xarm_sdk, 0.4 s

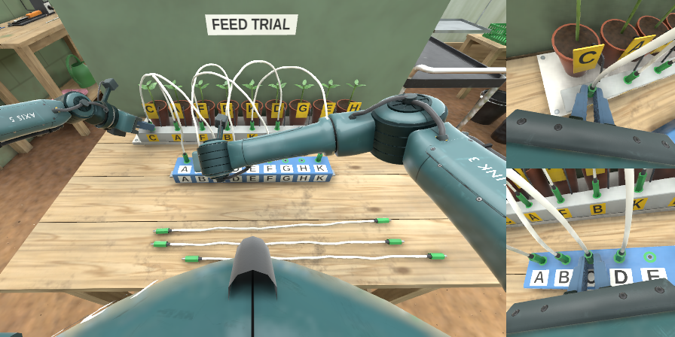R 523 95 59, 69 13 -71, 18 -98 -1, 11. L 664 339 70, 62 -35 -70, -49 -87 1, 11. Base. Head 0 48. Camera 109 0 480, 67 0 -74, 0 -100 0
right.set_servo_cartesian([522.7, 94.6, 59.5, -179.5, -44.6, 10.1])
right.set_gripper_position(89)
left.set_servo_cartesian([663.7, 339.0, 70.2, 179.5, -45.4, -29.2])
left.set_gripper_position(89)
base.move(0.0, 0.0, 0.0)
head.move(-0.1, 47.9)

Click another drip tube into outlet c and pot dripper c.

right.set_servo_cartesian([522.9, 93.9, 65.5, -179.8, -45.6, 10.3])
right.set_gripper_position(197)
left.set_servo_cartesian([664.8, 338.7, 74.5, 180.0, -46.0, -29.5])
left.set_gripper_position(197)
head.move(0.0, 47.8)
